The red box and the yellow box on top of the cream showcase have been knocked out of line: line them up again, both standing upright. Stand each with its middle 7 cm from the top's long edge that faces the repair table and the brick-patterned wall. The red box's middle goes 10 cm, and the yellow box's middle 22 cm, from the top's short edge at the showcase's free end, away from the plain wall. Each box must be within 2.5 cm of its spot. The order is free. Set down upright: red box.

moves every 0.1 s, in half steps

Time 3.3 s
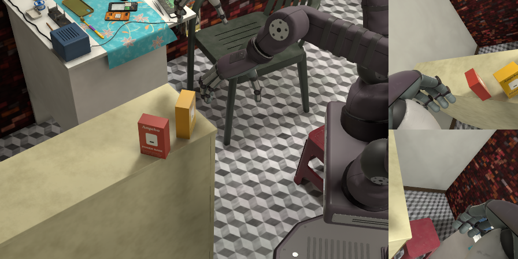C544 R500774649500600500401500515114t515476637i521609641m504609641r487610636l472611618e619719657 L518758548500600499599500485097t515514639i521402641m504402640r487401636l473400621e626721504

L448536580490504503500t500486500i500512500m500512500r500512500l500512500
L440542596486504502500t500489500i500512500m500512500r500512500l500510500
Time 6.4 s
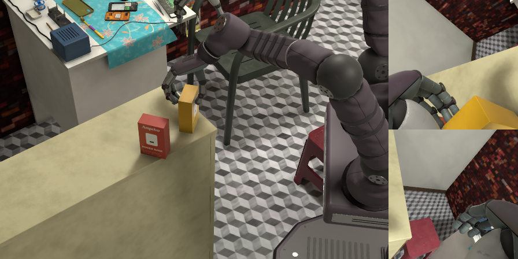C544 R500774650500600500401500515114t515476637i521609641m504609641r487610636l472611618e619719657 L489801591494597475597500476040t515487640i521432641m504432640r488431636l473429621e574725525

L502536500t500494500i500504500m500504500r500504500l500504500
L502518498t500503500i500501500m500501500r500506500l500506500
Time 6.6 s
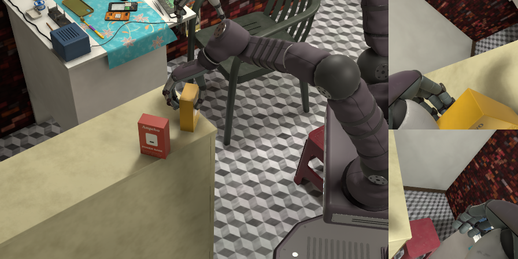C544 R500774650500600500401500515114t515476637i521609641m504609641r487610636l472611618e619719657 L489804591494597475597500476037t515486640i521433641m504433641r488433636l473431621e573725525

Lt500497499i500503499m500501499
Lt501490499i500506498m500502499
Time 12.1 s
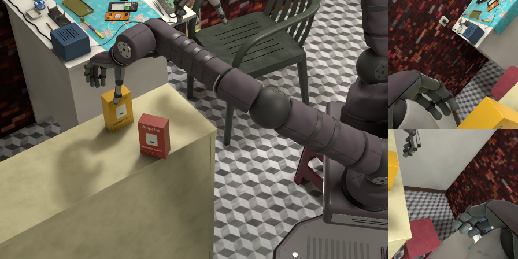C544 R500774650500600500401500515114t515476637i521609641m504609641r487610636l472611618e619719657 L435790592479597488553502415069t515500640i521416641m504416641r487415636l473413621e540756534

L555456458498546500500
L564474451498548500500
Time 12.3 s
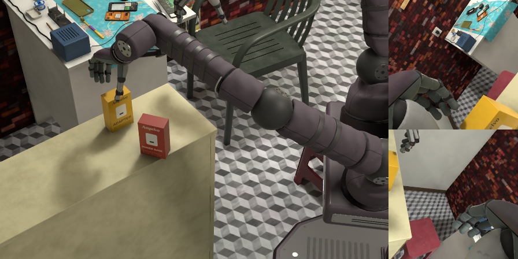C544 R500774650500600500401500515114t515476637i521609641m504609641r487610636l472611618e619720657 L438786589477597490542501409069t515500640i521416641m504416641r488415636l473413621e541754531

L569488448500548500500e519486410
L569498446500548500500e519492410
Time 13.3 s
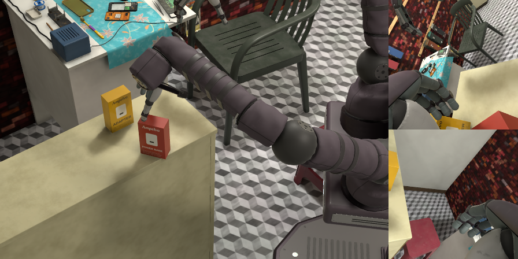C544 R500774649500600500401500515114t515476637i521609641m504609641r487610636l472611618e619719657 L465787569474596506478500403069t515500640i521416641m504416641r488415636l473413621e550752501

L533504476
L518502488500512498500
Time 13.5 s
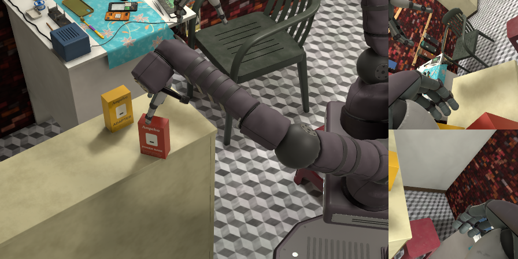C544 R500774649500600500401500515114t515476637i521609641m504609641r487610636l472611618e619719657 L468787567474596508470500405069t515500640i521416641m504416641r488415636l473413621e551752498

hold
hold
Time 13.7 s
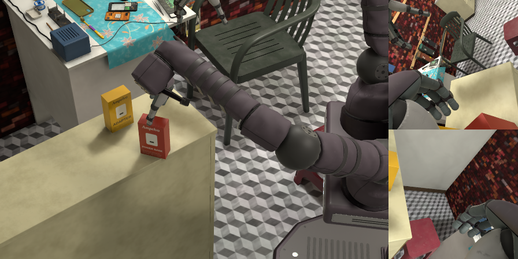C544 R500774649500600500401500515114t515476637i521609641m504609641r487610636l472611618e619719657 L469788566475596508468500405069t515500640i521416641m504416641r488415636l473413621e551752498

hold
hold
hold
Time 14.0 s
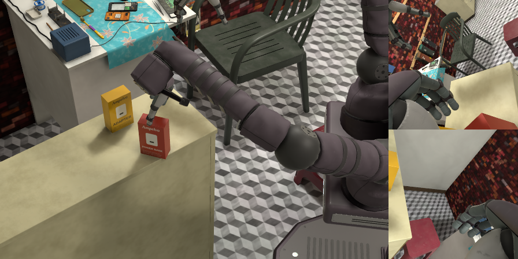C544 R500774649500600500401500515114t515476637i521609641m504609641r487610636l472611618e619719657 L469788566475597509468500405069t515500640i521416641m504416641r488415636l473413621e551752498

hold
hold
L504498502
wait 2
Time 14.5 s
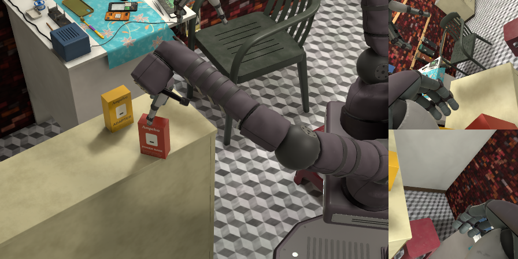C544 R500774649500600500401500515114t515476637i521609641m504609641r487610636l472611618e619719657 L469788567475597509468500405069t515500640i521416641m504416641r488415636l473413621e551752498

hold
hold
L500520498t500488500i500512500m500512500r500512500l500511500
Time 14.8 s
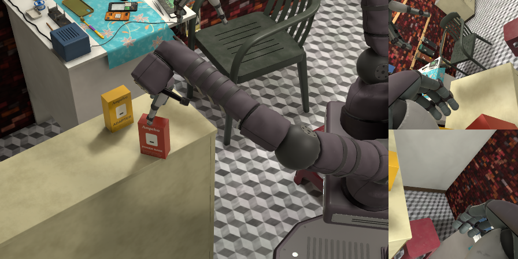C544 R500774649500600500401500515114t515476637i521609641m504609641r487610636l472611618e619719657 L469788567475597509468500405069t515500640i521416641m504416641r488416636l473413621e551752498

L498544498
L498572498t500489500i500513500m500513500r500512500l500511500
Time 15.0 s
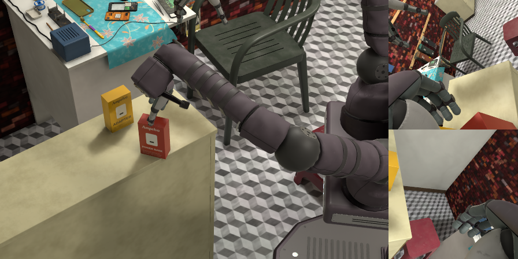C544 R500774649500600500401500515114t515476637i521609641m504609641r487610636l472611618e619719657 L469792567475597508468500405048t515490640i521427641m504426641r487426636l473423621e551753498

L500586498t500494500i500507500m500507500r500510500l500511500
L502582500i500506500m500506500r500505500l500505500e495528477
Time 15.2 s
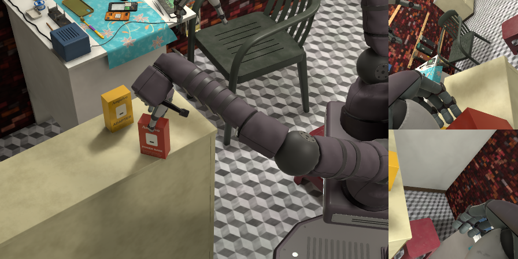C544 R500774649500600500401500515114t515476637i521609641m504609641r487610636l472611618e619719657 L468799566475597508468500405040t515487640i521431641m504431641r487432636l473429621e551755496

L502566498t500496500i500505500m500505500r500505500l500505500
L502540500t500494500r500500499
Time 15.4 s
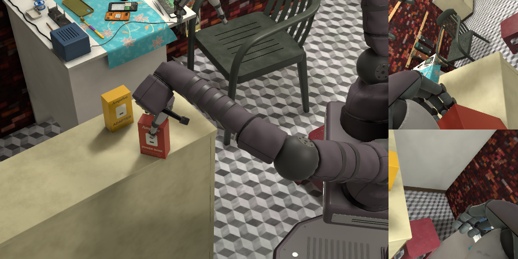C544 R500774649500600500401500515114t515476637i521609641m504609641r487610636l472611618e619719657 L468804567475597509468500405037t515486640i521433641m504433641r487433636l473431621e550757494

Lt500500499i499503499m500502499r500501500l500506500
Lt501494498i499506497m500502498r500502500
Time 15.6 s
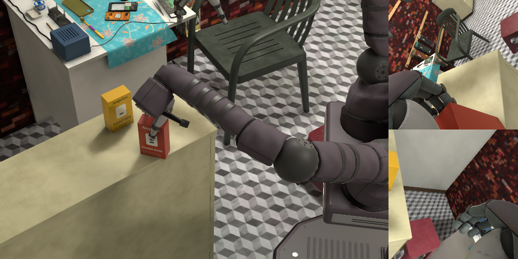C544 R500774649500600500401500515114t515476637i521609641m504609641r487610636l472611618e619719657 L468805566475597509468500405037t515486640i521434641m504434641r487433636l473434621e550758493

Lt501489498i499509497m500504498r500502500
Li500507498m500503499r500502499
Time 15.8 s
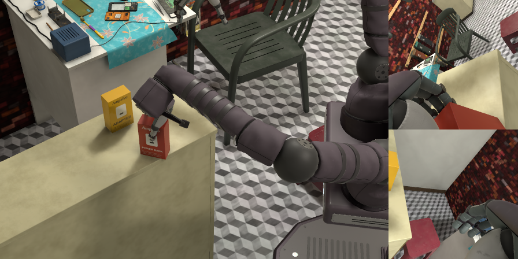C544 R500774649500600500401500515114t515476637i521609641m504609641r487610636l472611618e619719657 L468806566475597509468500405035t515485639i521435640m504435640r487435636l473436621e550758493

Lt501485498i500510498m500506499r500502499l500504500
L502496500
L504492502l500502499
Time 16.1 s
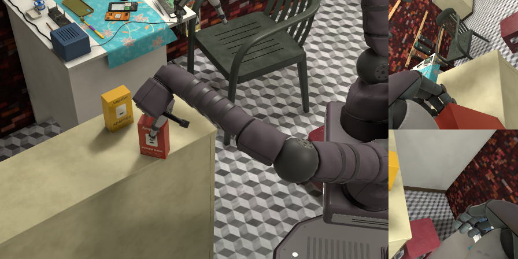C544 R500774649500600500401500515114t515476637i521609641m504609641r487610636l472611618e619719657 L468806566475597509468500405034t515485639i521436640m504436640r487436635l472437621e550758494

L505478509500492500500t501485498l500502499
L508464521500482500500
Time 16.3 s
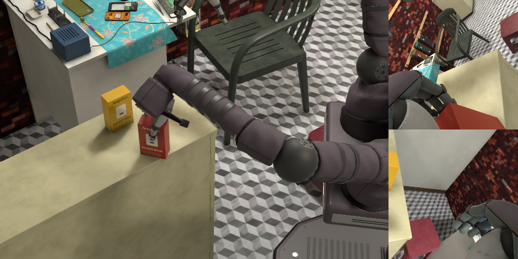C544 R500774649500600500401500515114t515476637i521609641m504609641r487610636l472611618e619719657 L468805567475597508469500405034t516486639i521436641m504436640r487436635l472438621e550757494

R504498500 L513458544500468500500l500501500
L518464567500460500500
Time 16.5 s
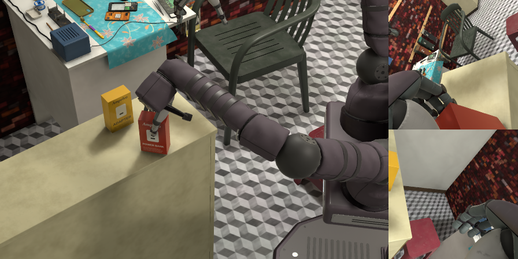C544 R500774649500600500401500515114t515476637i521609641m504609641r487610636l472611618e619719657 L469802569475597506476500403034t516486639i521436641m504436640r487436635l472438621e552754495

L520476583500454502500
L521486593500452502500
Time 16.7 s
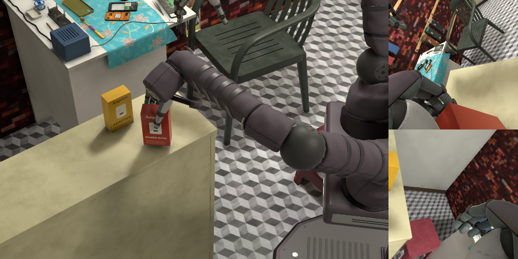C544 R500774649500600500401500515114t515476637i521609641m504609641r487610636l472611618e619719657 L470800575475597503488500401034t516486639i521436641m504436640r487436635l472438621e554749497

L517492595500450502500t499484498
L511496596502450502500
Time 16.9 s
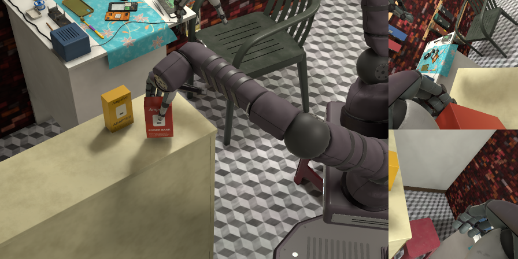C544 R500774649500600500401500515114t515476637i521609641m504609641r487610636l472611618e619719657 L471799582474597499502499400034t516486640i521436641m504436640r487436635l472438621e556745502

L501496597502450502500
L493498596502450502500
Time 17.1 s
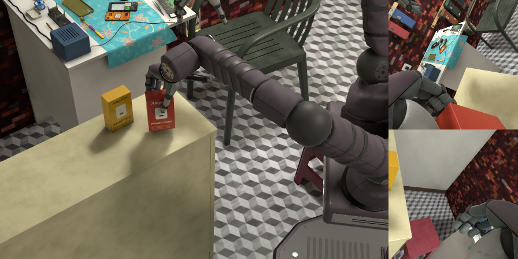C544 R500774649500600500401500515114t515476637i521609641m504609641r487610636l472611618e619719657 L472800590475597496516500401034t516486640i521436641m504436641r487436635l472438621e558741507

L483498595500450502500e490482585
L477500594500452502500
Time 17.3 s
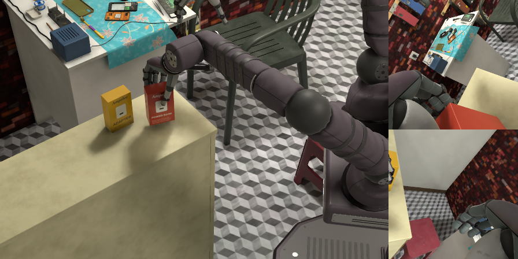C544 R500774649500600500401500515114t515476637i521609641m504609641r487610636l472611618e619719657 L470800597476597492529500404034t516486640i521436641m504436641r487436635l472438621e557739514

L471500591502452502500
L470502585502454502500
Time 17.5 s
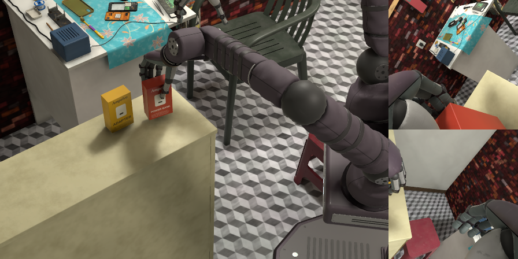C544 R500774649500600500401500515114t515476637i521609641m504609641r487610636l472611618e619720657 L468800605477597489542500409034t516486640i521436641m504436641r487436635l472438621e555739521

L474506569500460502500
L480510552500470502500
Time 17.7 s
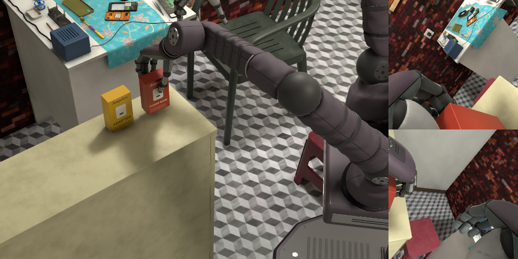C544 R500774650500600500401500515114t515476637i521609641m504609641r487610636l472611618e619719657 L466800611478597487553500415034t516486640i521436641m504436641r487436635l472438621e554739528

L489510529500482502500t498484497l501500500
hold
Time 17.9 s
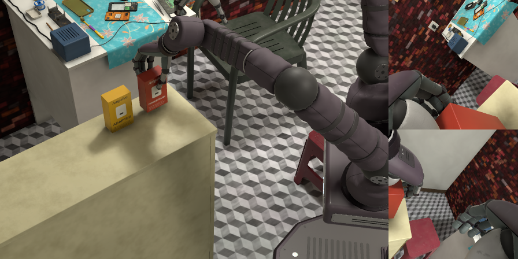C544 R500774650500600500401500515114t515476637i521609641m504609641r487610636l472611618e619719657 L464802614479597485558500419034t516486640i521436641m504436641r487436635l473438621e553740532

hold
hold
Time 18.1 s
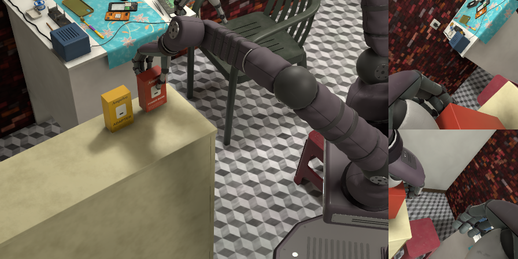C544 R500774650500600500401500515114t515476637i521609641m504609641r487610636l472611618e619719657 L464802615479597485559500420034t515485640i521436641m504436641r487436635l473437621e553740533

hold
L504506500498504500500
L504514498496506500500
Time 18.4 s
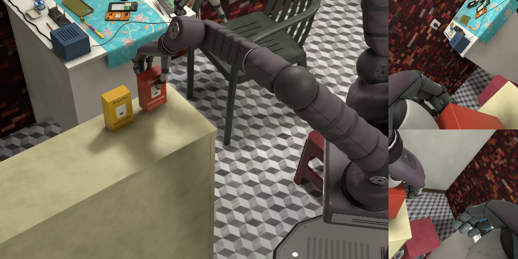C544 R500774650500600500401500515114t515476637i521609641m504609641r487610636l472611618e619719657 L464802615479597485559500419034t515485640i521436641m504436641r487436635l473437621e553740533

L504520498
L502516498t499488498i500507498m500503499l499501500
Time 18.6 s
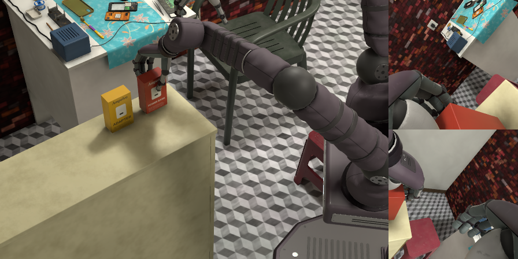C544 R500774650500600500401500515114t515476637i521609641m504609641r487610636l472611618e619720657 L464804615479596484557499418034t515485640i521436641m504436641r487436635l473437621e552740533

L502510498t500496500i500502500m500501500l499500500
Lt500501500i500499500m500499500r500499500l500499500
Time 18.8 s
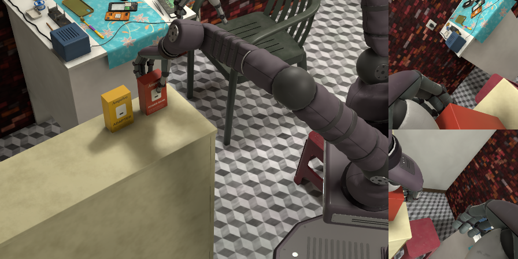C544 R500774650500600500401500515114t515476637i521609641m504609641r487610636l472611618e619719657 L464805615479596484557499418035t515486640i521436641m504436641r487436635l472437621e552740533

Lt500503500i500497500m500497500r500496500l501496500
Lt500504500i500495500m500495500r500494500l501494500
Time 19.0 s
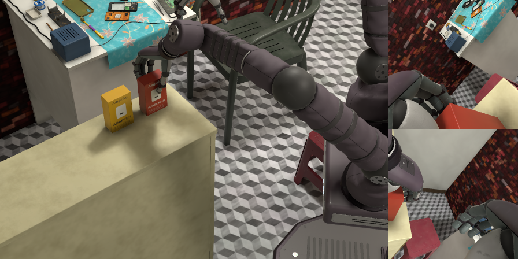C544 R500774650500600500401500515114t515476637i521609641m504609641r487610636l472611618e619719657 L464805615479596484557499418038t515488640i521434641m504434641r487434635l473436621e552740533

Lt500505500i500492500m500492500r500493500l500490500
Lt500502500i500494500m500494500r500495500l499490500
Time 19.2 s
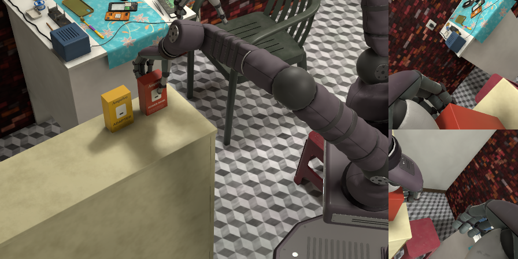C544 R500774650500600500401500515114t515476637i521609641m504609641r487610636l472611618e619719657 L464805615479596484557499418045t515491640i521430641m504430641r487430635l473430621e552740533

Lt500499500
L502494498t500503500i500494500m500494500r500493501l500492500
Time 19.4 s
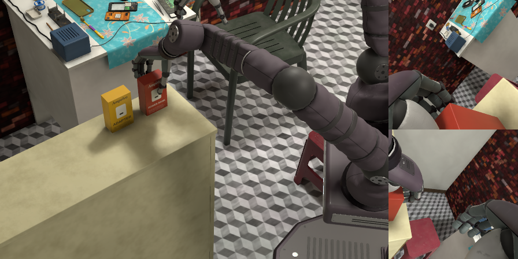C544 R500774650500600500401500515114t515476637i521609641m504609641r487610636l472611618e619719657 L464806615479596484557499418049t515491640i521427641m503427641r487427635l473424621e552740533

L502472498t500509500i500489500m500489500r500488501l500488500
L502442498t500504500i500495500m501495500r500494500l500495500
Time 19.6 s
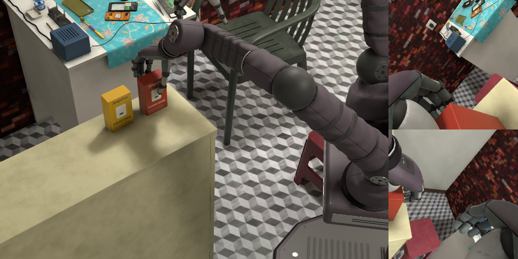C544 R500774650500600500401500515114t515476637i521609641m504609641r487610636l472611618e619720657 L464805615479596484557499418058t515494640i521422641m503422641r487421636l473418621e552740533

L504410498t500513500i500488500m501487500r500487500l500488499
L511388495i500490500
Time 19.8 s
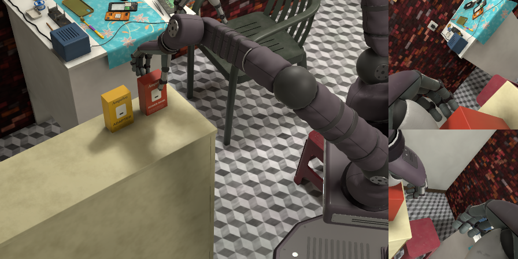C544 R500774650500600500401500515114t515476637i521609641m504609641r487610636l472611618e619719657 L464799615479596484557499418066t515498640i521417641m504417641r487417636l473414621e553740533

L530382485
L552388472l500497500
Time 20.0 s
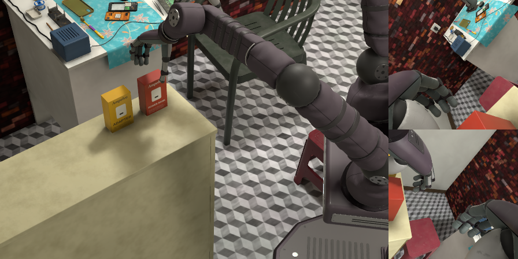C544 R500774650500600500401500515114t515476637i521609641m504609641r487610636l472611618e619719657 L465789614479596484557499418082t515507640i521409641m504409641r487409636l473407620e555738533

L576408457
L590428450e570450440
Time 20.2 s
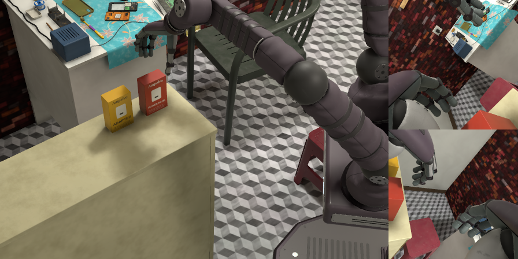C544 R500774650500600500401500515114t515476637i521609641m504609641r487610636l472611618e619719657 L470781611478596484557499418084t515508640i521409641m504409641r487408636l473405620e560734531

L588452450500500500500
L577468459
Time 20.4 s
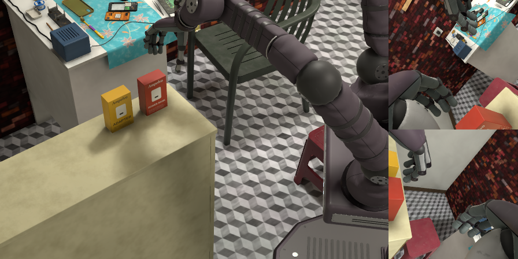C544 R500774650500600500401500515114t515476637i521609641m504609641r487610636l472611618e619719657 L478776607478596484557499418084t515508640i521409641m504409641r487408636l473405621e566730525

L550482472
hold
